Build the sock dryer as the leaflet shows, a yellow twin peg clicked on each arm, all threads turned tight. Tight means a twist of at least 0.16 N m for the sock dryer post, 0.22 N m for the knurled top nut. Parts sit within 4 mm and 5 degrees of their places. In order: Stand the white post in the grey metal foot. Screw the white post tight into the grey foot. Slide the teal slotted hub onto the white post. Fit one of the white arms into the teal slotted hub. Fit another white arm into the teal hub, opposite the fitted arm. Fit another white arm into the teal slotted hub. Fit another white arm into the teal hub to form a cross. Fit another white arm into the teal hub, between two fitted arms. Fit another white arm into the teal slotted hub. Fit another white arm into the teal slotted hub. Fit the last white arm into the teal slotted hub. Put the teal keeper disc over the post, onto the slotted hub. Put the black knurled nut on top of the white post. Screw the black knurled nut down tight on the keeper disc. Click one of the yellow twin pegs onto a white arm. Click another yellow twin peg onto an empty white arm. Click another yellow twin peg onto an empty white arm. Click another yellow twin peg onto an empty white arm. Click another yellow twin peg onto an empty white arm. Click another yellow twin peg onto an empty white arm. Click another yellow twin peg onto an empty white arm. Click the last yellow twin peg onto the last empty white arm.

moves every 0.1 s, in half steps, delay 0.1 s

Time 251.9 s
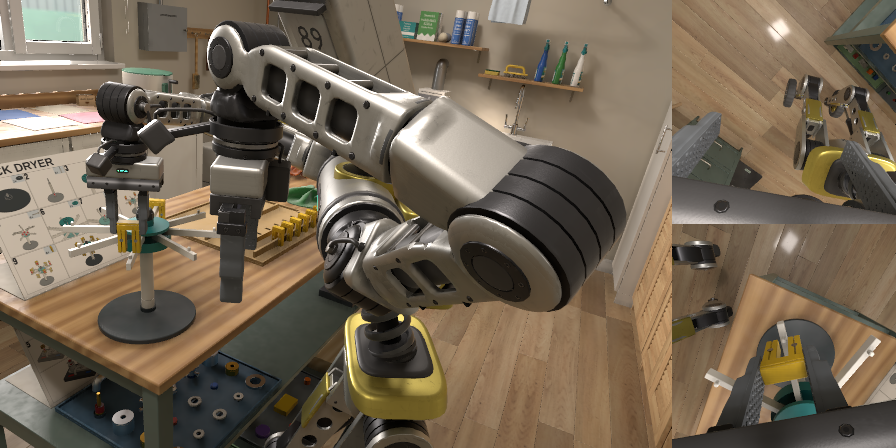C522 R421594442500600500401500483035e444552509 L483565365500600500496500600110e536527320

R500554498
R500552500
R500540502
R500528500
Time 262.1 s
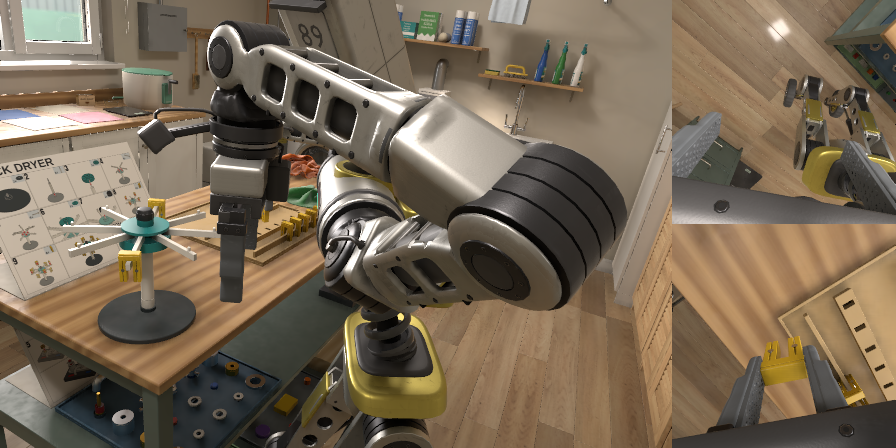C522 R464613544500600500435500576035e531569564 L483565365500600500496500600110e536527320

R477458404500524500500
R477458404498524500500
R475458404498526500500
R475460402498526500500
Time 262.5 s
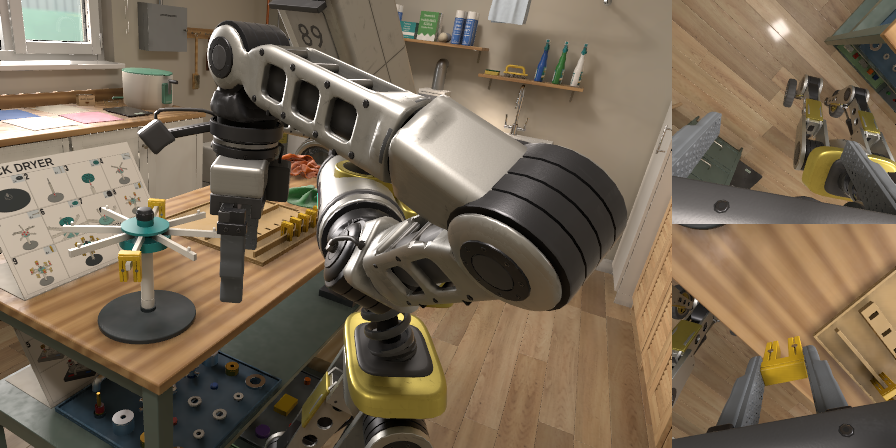C522 R459604523500600500450500587035e512566566 L483565365500600500496500600110e536527320

R476464400498524500500
R476466400500524500500
R476470400500526500500e383470457
R476476400498526500500e392466447
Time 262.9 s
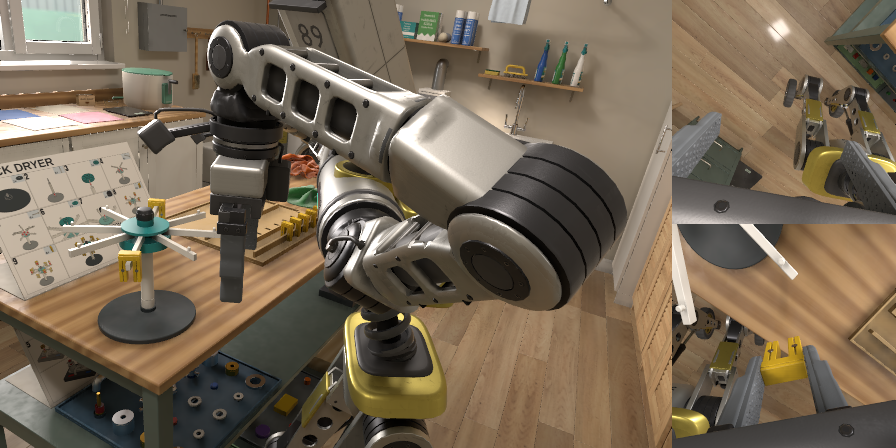C522 R454596501500600501466499594035e486561560 L483565365500600500496500600110e536527320

R477482404498524500500e405466442
R481488421498518500500e425476447
R488494444500514500500
R494500471
